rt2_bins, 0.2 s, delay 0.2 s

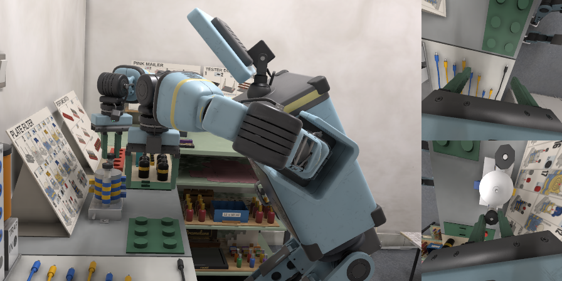R 556 -71 159, 0 0 -100, 92 40 0, 27. L 441 273 186, 0 0 -100, -100 1 0, 88. Base. Camera 467 1206 484, -16 -97 -20, -99 14 9

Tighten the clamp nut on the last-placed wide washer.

0 127 127 128 128 127 48 218 128 128 128 128 128 128 50 128 128 128
